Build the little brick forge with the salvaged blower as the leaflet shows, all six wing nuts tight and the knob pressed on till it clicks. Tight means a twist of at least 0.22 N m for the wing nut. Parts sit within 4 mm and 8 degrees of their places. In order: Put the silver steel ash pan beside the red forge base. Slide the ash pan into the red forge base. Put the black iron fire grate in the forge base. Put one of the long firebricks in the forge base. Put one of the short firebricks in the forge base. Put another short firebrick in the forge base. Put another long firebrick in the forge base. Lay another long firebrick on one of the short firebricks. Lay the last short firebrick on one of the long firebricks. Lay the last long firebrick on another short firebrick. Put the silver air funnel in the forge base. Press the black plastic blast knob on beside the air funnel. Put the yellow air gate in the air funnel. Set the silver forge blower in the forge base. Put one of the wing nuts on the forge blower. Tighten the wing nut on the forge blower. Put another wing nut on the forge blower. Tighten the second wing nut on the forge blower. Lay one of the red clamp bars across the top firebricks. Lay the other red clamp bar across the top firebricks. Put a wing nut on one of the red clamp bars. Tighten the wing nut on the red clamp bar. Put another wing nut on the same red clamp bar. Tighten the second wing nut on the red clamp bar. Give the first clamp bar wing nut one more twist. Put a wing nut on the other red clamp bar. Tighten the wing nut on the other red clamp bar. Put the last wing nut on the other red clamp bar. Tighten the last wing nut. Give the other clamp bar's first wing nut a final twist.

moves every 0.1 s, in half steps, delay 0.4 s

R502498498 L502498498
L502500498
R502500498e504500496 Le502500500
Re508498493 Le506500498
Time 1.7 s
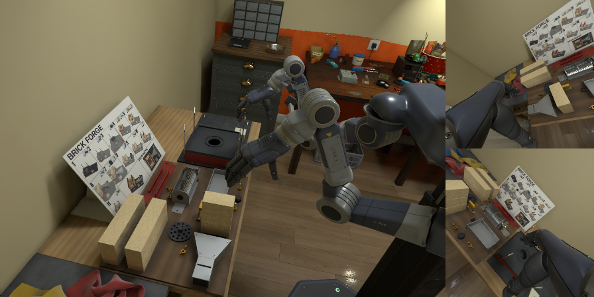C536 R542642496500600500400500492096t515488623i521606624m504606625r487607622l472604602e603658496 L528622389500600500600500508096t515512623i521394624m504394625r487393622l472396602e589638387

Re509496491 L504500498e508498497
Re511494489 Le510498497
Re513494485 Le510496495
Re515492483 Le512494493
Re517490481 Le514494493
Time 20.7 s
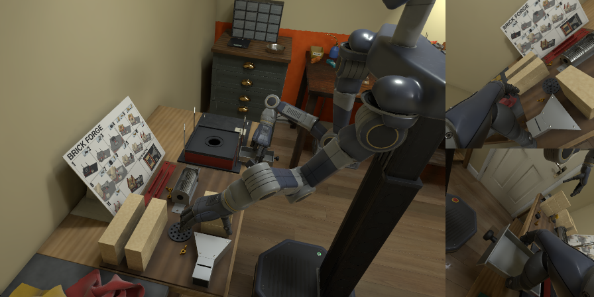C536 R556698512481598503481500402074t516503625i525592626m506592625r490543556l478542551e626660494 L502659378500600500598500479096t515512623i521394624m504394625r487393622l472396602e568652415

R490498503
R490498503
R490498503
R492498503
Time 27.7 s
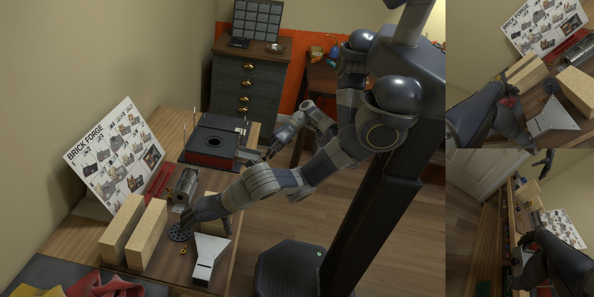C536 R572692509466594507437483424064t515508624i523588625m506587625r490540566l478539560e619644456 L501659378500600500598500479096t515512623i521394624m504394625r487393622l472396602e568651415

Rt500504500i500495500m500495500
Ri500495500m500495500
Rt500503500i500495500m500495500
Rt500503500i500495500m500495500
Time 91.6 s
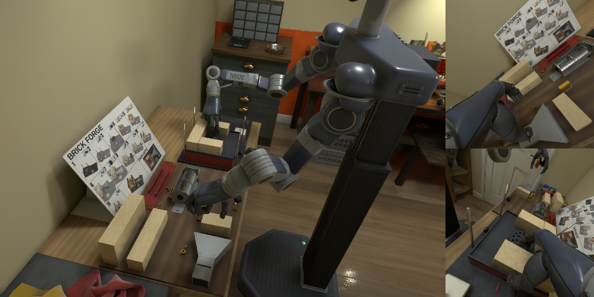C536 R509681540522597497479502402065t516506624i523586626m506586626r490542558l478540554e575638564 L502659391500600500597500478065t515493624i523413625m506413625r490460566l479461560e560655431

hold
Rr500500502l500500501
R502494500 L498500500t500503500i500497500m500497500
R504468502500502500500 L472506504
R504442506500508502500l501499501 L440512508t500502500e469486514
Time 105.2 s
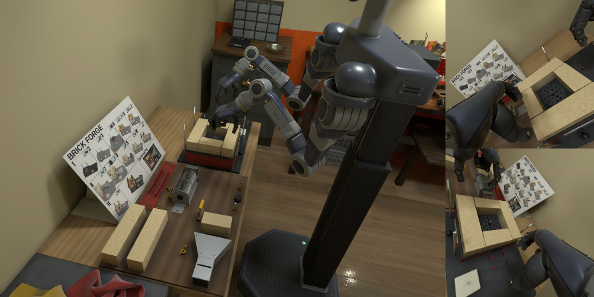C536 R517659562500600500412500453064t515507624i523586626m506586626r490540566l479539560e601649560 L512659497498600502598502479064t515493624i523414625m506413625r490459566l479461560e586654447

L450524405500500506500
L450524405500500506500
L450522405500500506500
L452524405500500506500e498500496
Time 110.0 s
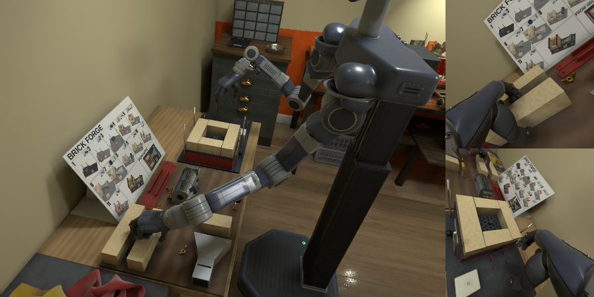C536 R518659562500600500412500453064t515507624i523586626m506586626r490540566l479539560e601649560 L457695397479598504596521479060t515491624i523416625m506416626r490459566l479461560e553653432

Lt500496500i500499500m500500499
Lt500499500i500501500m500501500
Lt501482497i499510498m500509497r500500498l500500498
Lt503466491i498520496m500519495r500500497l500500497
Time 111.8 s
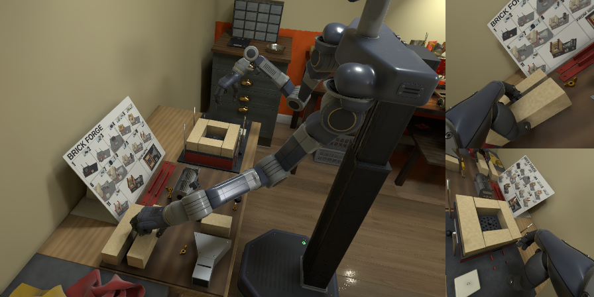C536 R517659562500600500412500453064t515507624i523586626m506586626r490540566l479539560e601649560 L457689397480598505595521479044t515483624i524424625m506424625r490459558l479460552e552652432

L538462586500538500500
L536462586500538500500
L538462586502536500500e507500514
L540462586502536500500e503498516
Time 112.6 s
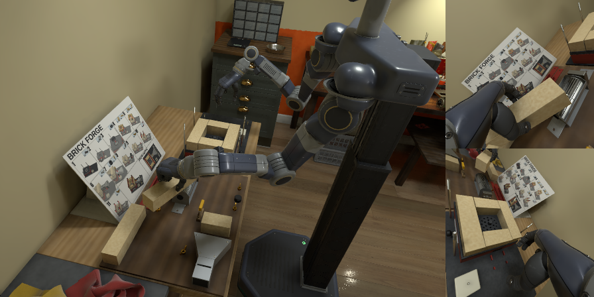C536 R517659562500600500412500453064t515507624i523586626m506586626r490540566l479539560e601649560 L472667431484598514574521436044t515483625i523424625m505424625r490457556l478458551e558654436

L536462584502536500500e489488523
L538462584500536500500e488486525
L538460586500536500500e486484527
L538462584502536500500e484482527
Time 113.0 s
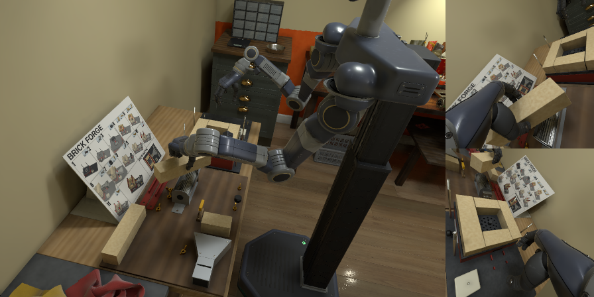C536 R517659562500600500412500453064t515507624i523586626m506586626r490540566l479539560e601649560 L480660451489598517552521417044t515483625i523424625m505424625r490457556l478458551e559653439

L538462584502538500500e484480529
L538462584500538500500e482476533
L538462584500536500500
L538468584502536500500
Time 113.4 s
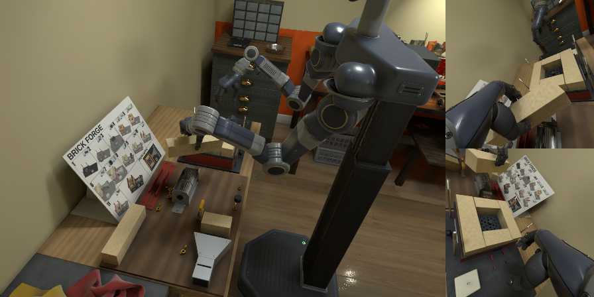C536 R518659562500600500412500453064t515507624i523586626m506586626r490540566l479539560e601649560 L488652470494598520528521406044t515483625i523424625m505424625r490457556l478458551e557650444

L538480584502536500500
L531510570500530500500t504453481
L521554547500520500500
L512580523502510500500
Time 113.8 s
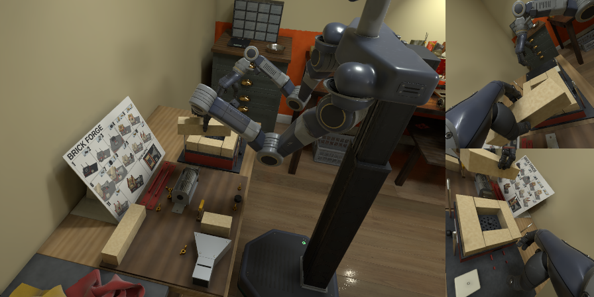C536 R518659562500600500412500453064t515507624i523586626m506586626r490540566l479539560e601649560 L496644489500598521500521402044t515483625i523424625m505424625r490457556l478458551e553645451

L506576506e527522484
L502552496
L502522496
hold
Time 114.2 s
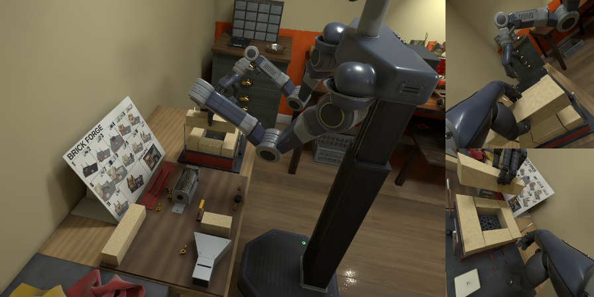C536 R518659562500600500412500453064t515507624i523586626m506586626r490540566l479539560e601649560 L501651503504598520481520404044t515483624i523424625m505424625r490457556l478458551e554644454

hold
L502496496
hold
hold
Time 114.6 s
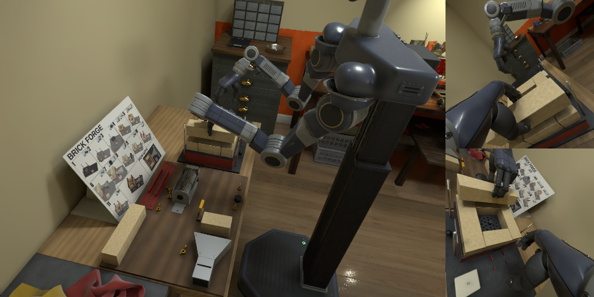C536 R518659562500600500412500453064t515507624i523586626m506586626r490540566l479539560e601649560 L502661504504598521480521404044t515483624i523424625m505424625r490457556l478458551e558647451

L502496494
L502496494
hold
hold
L502498498494504502500
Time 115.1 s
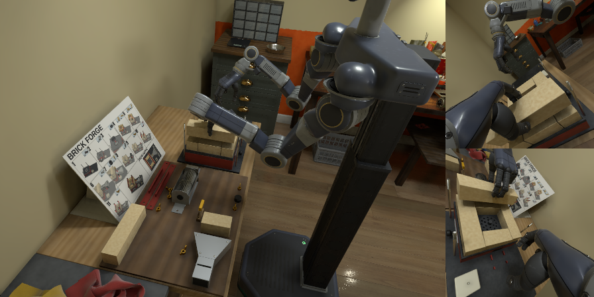C536 R518659562500600500412500453064t515507624i523586626m506586626r490540566l479539560e601649560 L502661504504598521480521404044t515483624i523424625m505424625r490457556l478458551e558647451

L504500500488506503500
L504506500490502503500
L502512498
L502514498500500500500
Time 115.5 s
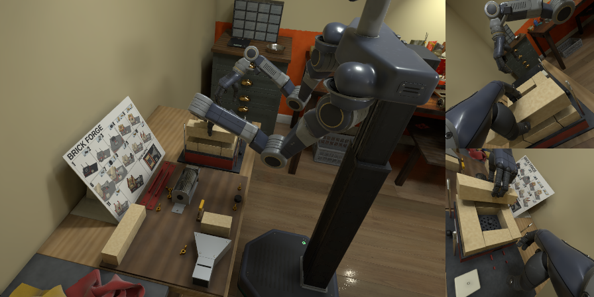C536 R518659562500600500412500453064t515507624i523586626m506586626r490540566l479539560e601649560 L502661503504598520480521404044t515483624i523424625m505424625r490457556l478458551e558647451

L502514498
L502512496
L502510496
L502508498
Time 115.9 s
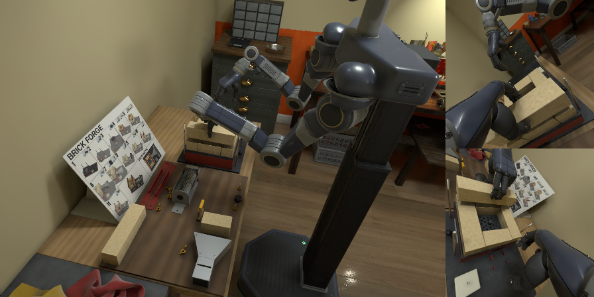C536 R518659562500600500412500453064t515507624i523586626m506586626r490540566l479539560e601649560 L502664504503599514478515404044t515483624i523424625m505424625r490457556l478458551e557647451

L502506498t503453481
hold
hold
L502500498t503464489i499519496m500518495
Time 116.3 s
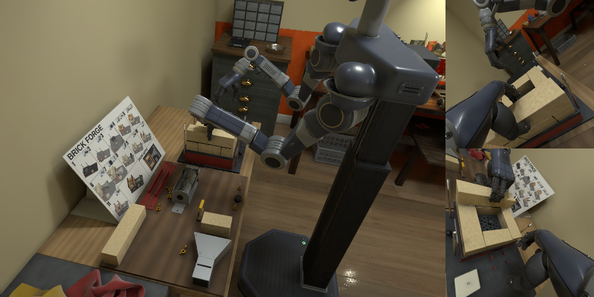C536 R518659562500600500412500453064t515507624i523586626m506586626r490540566l479539560e601649560 L502667503503599514478515404044t515483624i523424625m505424625r490457556l478458551e558648450

Lt501487498i500506499m500506499
Lt501501500i500499500m500499500
Lt501502500i500498500m500498500
Lt501502500i500496500m500497500
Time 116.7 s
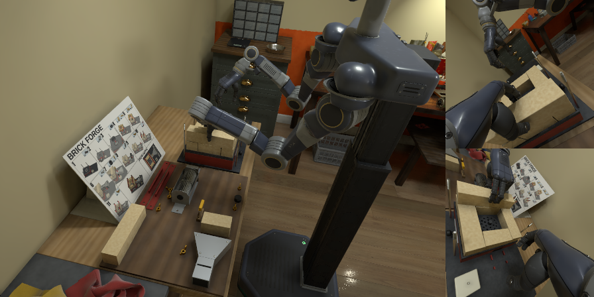C536 R518659562500600500412500453064t515507624i523586626m506586626r490540566l479539560e601649560 L502668503503599515478515404043t513483624i523424625m505424625r490457556l478458551e558648450

Lt500503500i500496500m500496500
Lt501512499i500488500m500489500r500502503l500502503
Lt501509500i500492500m500492500r500503504l500501503
Lt501504500i500496500m501496500r500501505l500501504
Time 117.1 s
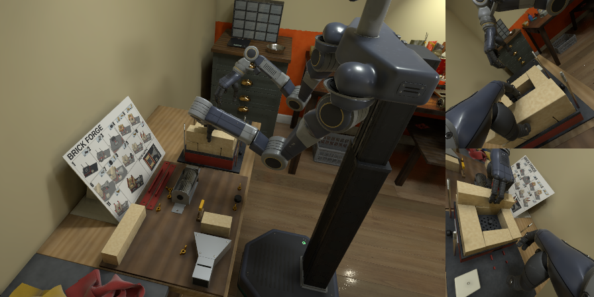C536 R518659562500600500412500453064t515507624i523586626m506586626r490540566l479539560e601649560 L502668504503599515478515404049t514486625i523422625m505422625r490457556l478458551e558648450

Lr500501503
Lt500498500l501502504
Lr500500502
Lt500499500r500500502l501501503
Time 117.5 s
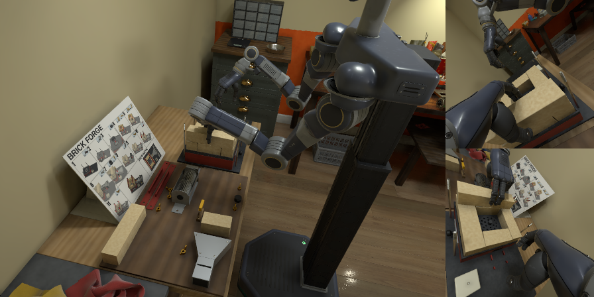C536 R518659562500600500412500453064t515507624i523586626m506586626r490540566l479539560e601649560 L502668503503599515478515404068t515495624i523412625m506413625r490459559l478459553e558648450

Lr500500502
Lr500500502l500500502
Lr500500502
Lr500500502
L502498498
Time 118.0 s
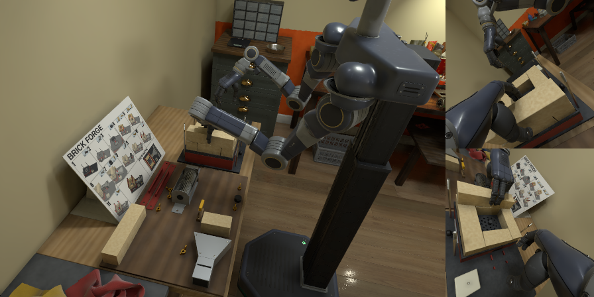C536 R518659562500600500412500453064t515507624i523586626m506586626r490540566l479539560e601649560 L502668503503599515478515404065t515493624i523413625m506413626r490460563l479461558e558648450

L502498500
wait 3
L501468488500498500500
L500442474500492500500
L498448444500480498500
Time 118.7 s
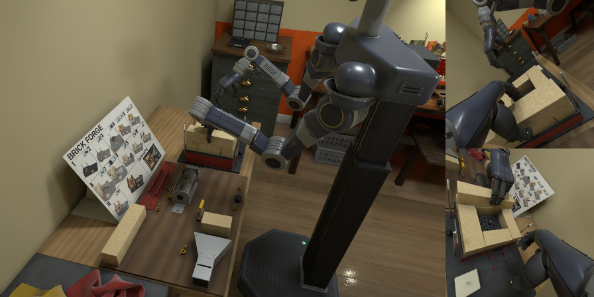C536 R518659562500600500412500453064t515507624i523586626m506586626r490540566l479539560e601649560 L502668504503599515478515404065t515493624i523413625m506413626r490460566l478461560e558648450

L498470414498470498500e513516483
L497484400498466498500e518520477
L497488398498464496500
L495490398496464496500
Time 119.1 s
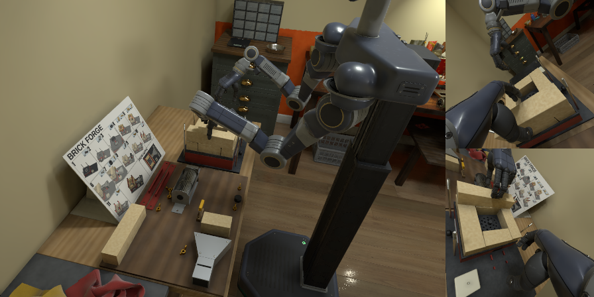C536 R518659562500600500412500453064t515507624i523586626m506586626r490540566l479539560e601649560 L502660500502599515482515403065t515493624i523413625m506413626r490460566l478461560e557648450

L495492400496464496500
L495492400498464496500
L495490400498464498500
L495488400496464498500e497502486
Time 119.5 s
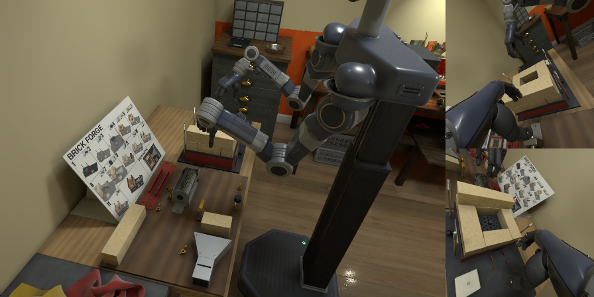C536 R518659562500600500412500453064t515507624i523586626m506586626r490540566l479539560e601649560 L501657479501599514509514401065t515493624i523413625m506413626r490460566l478461560e561652445

L495490400496464498500e491500491
L495490400498464498500e487498489
L495490400498464496500e484502475
L495490400496464496500e485506455
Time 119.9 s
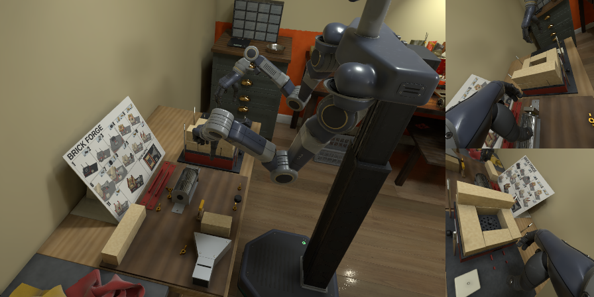C536 R518659562500600500412500453064t515507624i523586626m506586626r490540566l479539560e601649560 L499655457499599512536511408065t515493624i523413625m506413626r490460566l478461560e563655439

L495490400496464498500e486508447
L495490400498464498500e487504449
L495490402498464498500e485500453
L495490402496464498500e483498457
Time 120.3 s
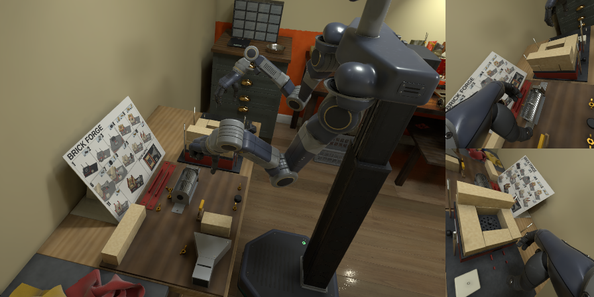C536 R518659562500600500412500453064t515507624i523586626m506586626r490540566l479539560e601649560 L498652435498600510561509421065t515493624i523413625m506413626r490460566l478461560e561655435

L495490402496464498500e479494461
L495488402498464498500e474490468
L495488402498464498500
L495490400496464498500
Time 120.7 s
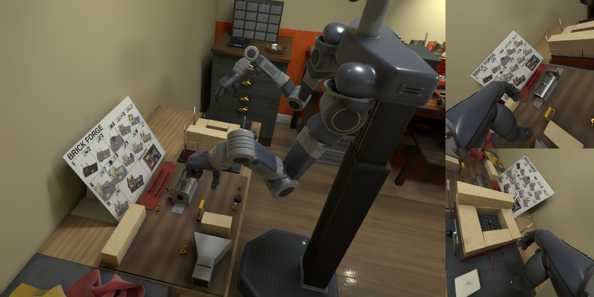C536 R518659562500600500412500453064t515507624i523586626m506586626r490540566l479539560e601649560 L496650413497600507581506441065t515493624i523413625m506413626r490460566l478461560e558656424

L495490400496464498500
L495490402496464498500
L495490402496464498500
L495488402498464498500
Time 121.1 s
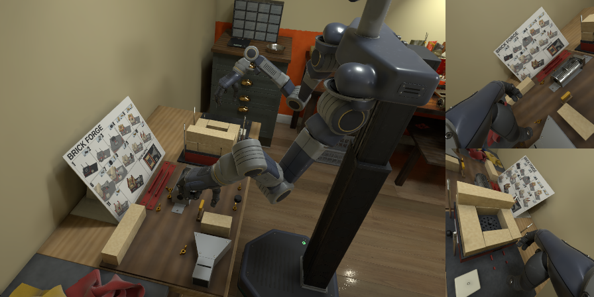C536 R518659562500600500412500453064t515507624i523586626m506586626r490540566l479539560e601649560 L495648391498600505594504465065t515493624i523413625m506413626r490460566l478461560e552654417

L496488406498466498500
L497490420496470498500
L498492438496476498500
L500494466
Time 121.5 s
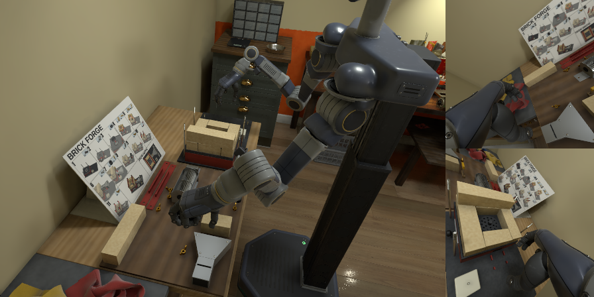C536 R518659562500600500412500453064t515507624i523586626m506586626r490540566l479539560e601649560 L494646369498600502600502492065t515493624i523413625m506413626r490460566l478461560e546650410

L501498490
hold
hold
hold
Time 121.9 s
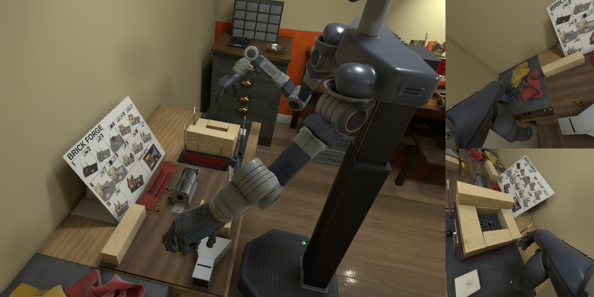C536 R517659562500600500412500453064t515507624i523586626m506586626r490540566l479539560e601649560 L493644353500600501599500513065t515493624i523413625m506413626r490460566l478461560e541646403

hold
L502500502
R502500502 L502500504500498500500
hold
L502498500
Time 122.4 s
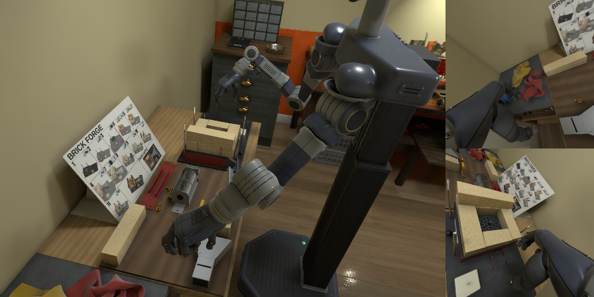C536 R518659562500600500412500453064t515507624i523586626m506586626r490540566l479539560e601649560 L493644352500600500599500513065t515493624i523413625m506413626r490460566l478461560e540645402

hold
hold
R501482478500496500500
R501470452500492500500
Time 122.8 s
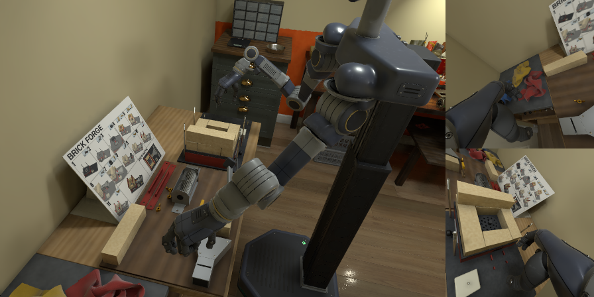C536 R518659562500600500412500453064t515507624i523586626m506586626r490540566l479539560e601649560 L493644353500600500599500514065t515493624i523413625m506413626r490460566l478461560e541646403

R499480424500488500500
R497496402500484500500e485506487
R497504392500480500500e485506485
R497506392500480500500
R497506394500482500500
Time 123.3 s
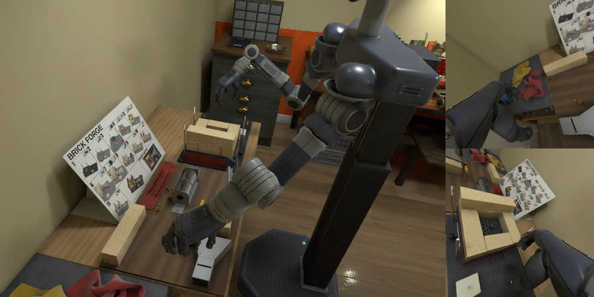C536 R517656557500600500413500450064t515507624i523586626m506586626r490540566l479539560e600648561 L493644353500600500599500514065t515493624i523413625m506413626r490460566l478461560e541646403

R497504394500482500500
R497506394498482500500
R497506394498482500500
R497506394498482500500e458492495
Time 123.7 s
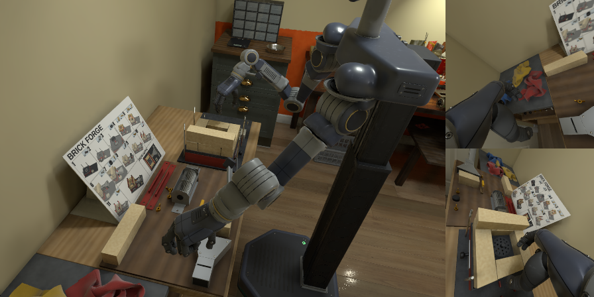C536 R516656535501600501421501439064t515507624i523586626m506586626r490540566l479539560e596650557 L493644353500600500599500514065t515493624i523413625m506413626r490460566l478461560e541645403

R497504394500480502500
R497504396500480502500
R497506396498482500500
R497506394498482500500
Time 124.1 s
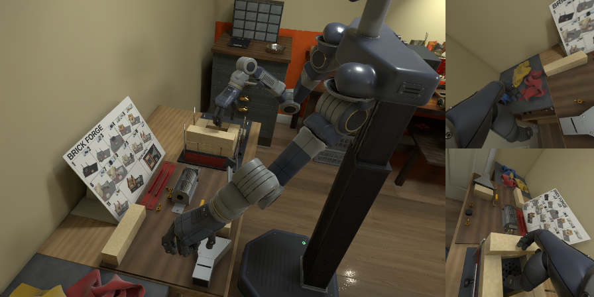C536 R515658511501600501430501428064t515507624i523586626m506586626r490540566l479539560e589651554 L493644353500600500599500514065t515493624i523413625m506413626r490460566l478461560e541645403

R497504394498482500500
R495504396498482502500
R495506396498482502500e437474462
R497506396498482500500e437470456
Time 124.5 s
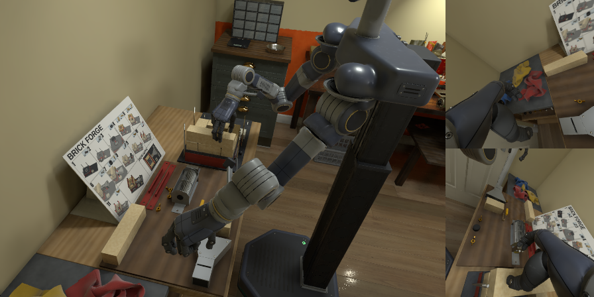C536 R514659487501600501442501419064t515507624i523586626m506586626r490540566l479539560e577648551 L493644353500600500599500514065t515493624i523413625m506413626r490460566l478461560e541646403

R497504396498482500500
R495504396498482502500
R495504396498482502500
R495504396498482500500
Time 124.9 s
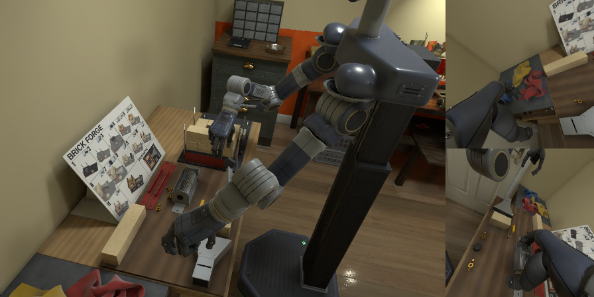C536 R513661463501600501454501411064t515507624i523586626m506586626r490540566l479539560e563643543 L493644352500600500599500514065t515493624i523413625m506413626r490460566l478461560e541646403

R495506398498482500500
R495518402498482502500
R496536410498484502500e485474427
R498564438498488502500e501492448
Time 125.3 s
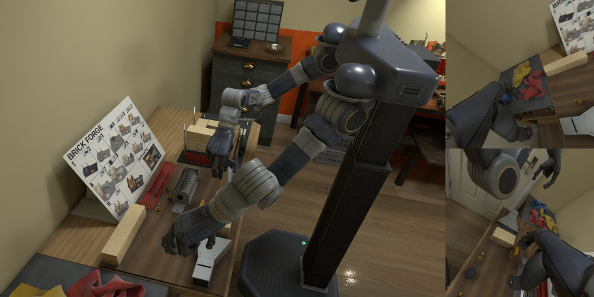C536 R512662440501600501467501406064t515507624i523586626m506586626r490540566l479539560e551636529 L493644352500600500599500514065t515493624i523413625m506413626r490460566l478461560e541646403

R498586468e514512467
R499586490498498500500
R500570502
R500540504
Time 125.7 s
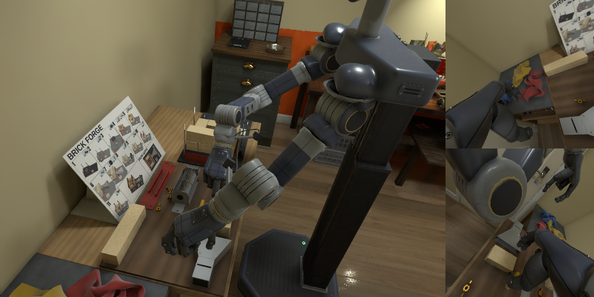C536 R511667417501600501480502402064t515507624i523586626m506586626r490540566l479539560e545629512 L493644352500600500599500514065t515493624i523413625m506413626r490460566l478461560e541646403

R502514504
hold
hold
hold
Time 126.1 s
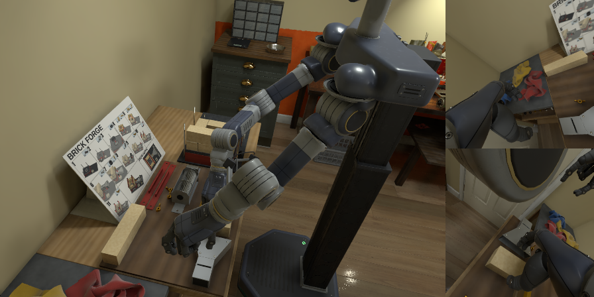C536 R511684413501600501483501401064t515507624i523586626m506586626r490540566l479539560e548632507 L493644352500600500599500514065t515493624i523413625m506413626r490460566l478461560e541646403

hold
hold
R502496504 L502496504
hold
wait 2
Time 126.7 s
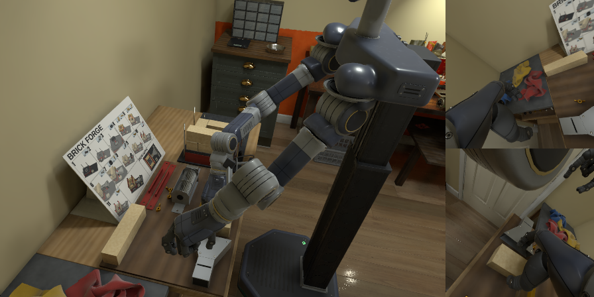C536 R510686413501600501483501401064t515507624i523586626m506586626r490540566l479539560e549633507 L493644352500600500599500514065t515493624i523413625m506413626r490460566l478461560e541646403

R500520500498500502500
R500542498
R502544498
R500534500
R502520502
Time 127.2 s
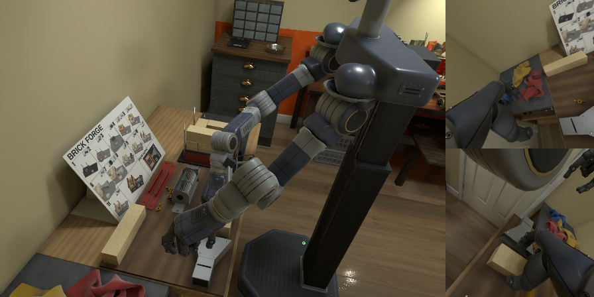C536 R510686413501600501483501401064t515507624i523586626m506586626r490540566l479539560e549633507 L493644353500600500599500514065t515493624i523413625m506413626r490460566l478461560e541645403

hold
L504498502
hold
Rt500505501i501497500m500496500
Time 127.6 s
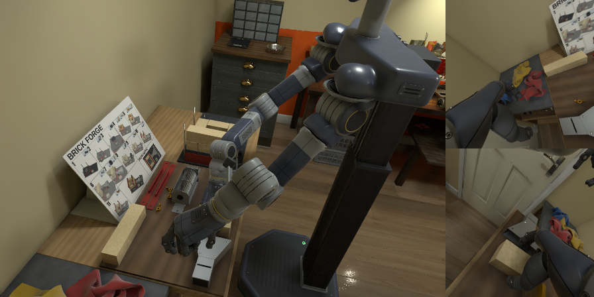C536 R510695412500600500483500401064t515507624i523586626m506586626r490540566l479539560e551635505 L493644353500600500599500514065t515493624i523413625m506413626r490460566l478461560e540645403

Rt500506501i501496500m500495500
Rt499505500i500496500m500495500
Rt499503500i500495500m500495500
Rt500503500i500495500m500495500 L502498502
Rt500504500i500495500m500494500
